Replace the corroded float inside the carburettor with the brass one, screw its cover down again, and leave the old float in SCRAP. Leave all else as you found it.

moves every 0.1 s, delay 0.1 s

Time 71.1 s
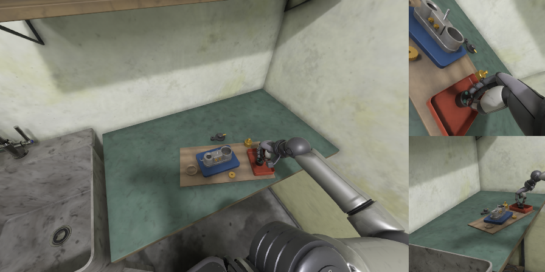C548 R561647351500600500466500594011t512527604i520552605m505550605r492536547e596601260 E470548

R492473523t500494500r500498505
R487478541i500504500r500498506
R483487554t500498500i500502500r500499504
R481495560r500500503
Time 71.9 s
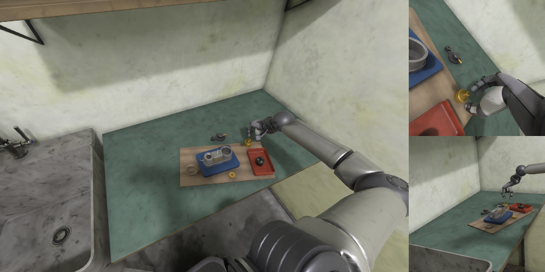C548 R554642375500600499466501594025t512521604i520558605m505558605r492534555e593585287 E470548

R498504507
hold
hold
hold
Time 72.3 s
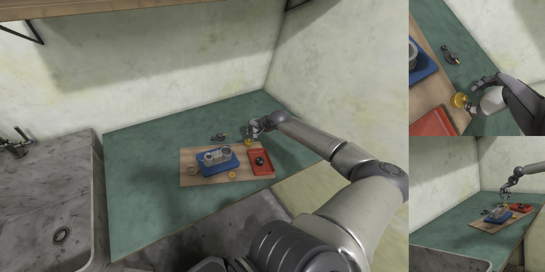C548 R553643378500600500467500594026t512520604i520558605m506559605r492534555e591583290 E470548

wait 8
R499503499
R499507499
R499511500
R499513500
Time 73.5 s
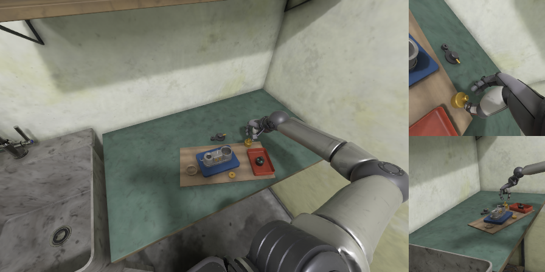C548 R553645378500600500466500594026t512520604i520558605m506559605r492534555e591582290 E470548

R499513500
R499512499
R499508499
R499505499
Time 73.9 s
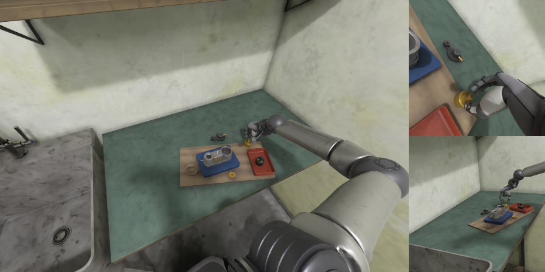C548 R553649378500600500467500594026t512520604i520558605m506559605r492534555e590581291 E470548

hold
hold
hold
Rt500503500i500497500m500497500
Rt500510500i500490500m500489500
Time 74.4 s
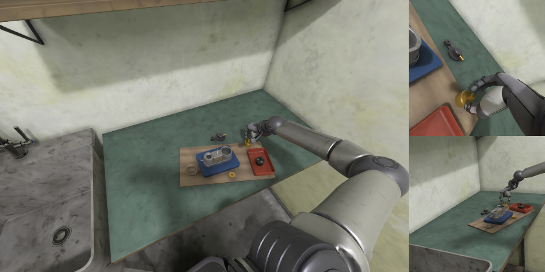C548 R553649378500600500467500594025t512521604i520558605m506558605r492534555e590581292 E470548

Rt501503500i500499500m500499500
Ri500498500m500499500
R499499500500499500500t500503500i500496500m500496500
Rt500503500i500496500m500496500
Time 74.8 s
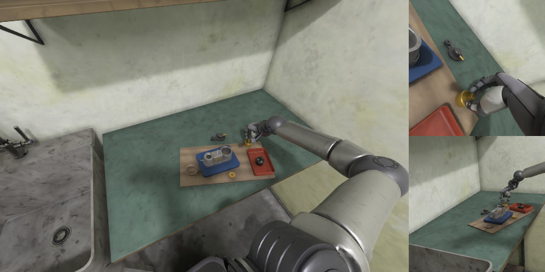C548 R553649378500600500466500594015t513525604i520553605m506553605r492534555e590581292 E470548

Rt500504500i500496500m500495500
R499498499t500501500i500499500m500499500
R499491499t500505499i499497499m499497499r500500499
R499480499t501509497i499494498m499496498r500500497
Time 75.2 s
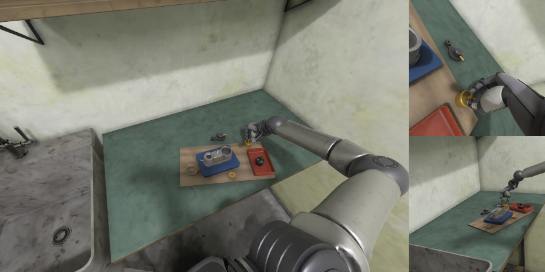C548 R553649378500600500466500594008t513529604i520549605m505549605r492534555e590581292 E470548

R499463499t501511497i499494498m499495498
R498447498t501509497
R491437493i499494498r500500498
R482436486r500500498
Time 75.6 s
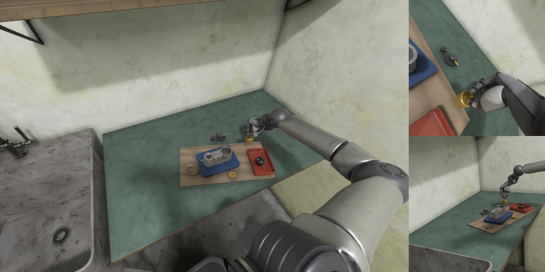C548 R552636377500600500466500594004t513531604i520548605m505547604r492534552e592584288 E470548

R467451475r500500498
R453469465r500500498e502508494
R443485458
R439495455r500501498
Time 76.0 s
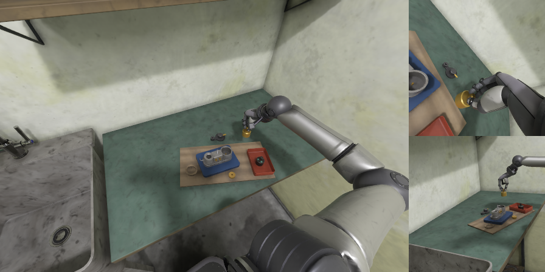C548 R541624369500600500466500594004t513531604i520548605m505547604r492534550e593586287 E470548

R443507458
R451517464500500500500
R466524476
R481525486r500501499
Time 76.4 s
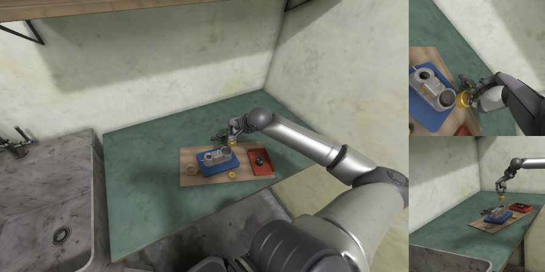C548 R526627358501600500466500594004t513531604i520548605m505547604r492535548e592584288 E470548

R492519494
hold
hold
hold
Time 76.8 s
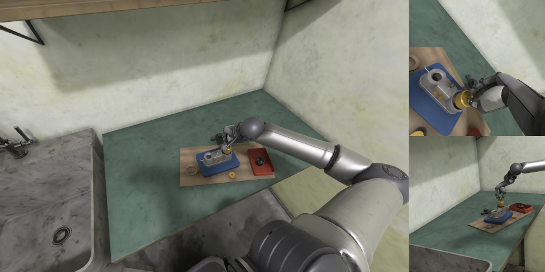C548 R524632356500600500466500594004t513531604i520548605m505547604r492536547e592583289 E470548

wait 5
R498504500
R498509501
R498514501
R499516501
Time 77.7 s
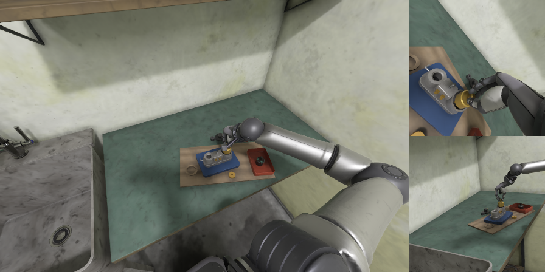C548 R523634357500600500466500594004t513531604i520548605m505547604r492536547e591583290 E470548

R499516500
R499515500
R499513499
R499511500
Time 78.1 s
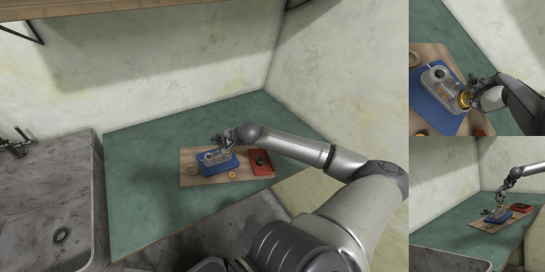C548 R523639357500600500466500594004t513531604i520548605m505547604r492536547e591582290 E470548

Rt500508498i498493498
R499504500
hold
hold
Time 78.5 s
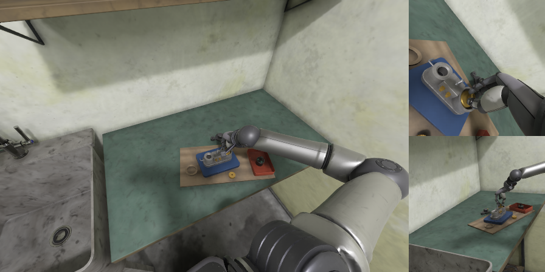C548 R523641357500600500466500594004t512530604i520547605m504547604r492536547e591582291 E470548

hold
Rt501505499i499497499m500499500
Rt500501500i500501500m500501500
R499496500t500499500i500502500m500502500
R499490500t500497500i500503500m500503500
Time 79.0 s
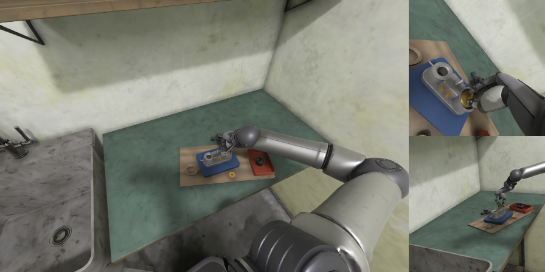C548 R523641357500600500466500594007t512529605i520549605m504548604r492536547e591582291 E470548

R499478503t500496500i500503500m500504500
R498469510t500492500i500508500m500508500r500499502
R497471527t501486500i500515500m500515501r500499504
R495480546r500499505
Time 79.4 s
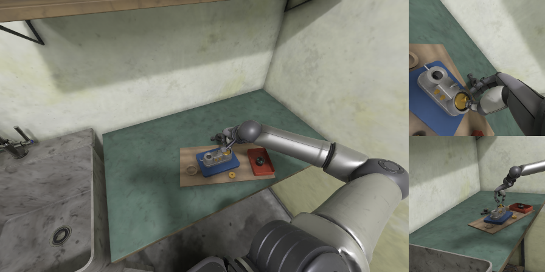C548 R523634360500600500466500594024t512521605i520558605m504557605r492535549e590581292 E470548

R494489562m501508501r500499505
R493497570r500499504
R493507570501501500500
R493518564m500501500
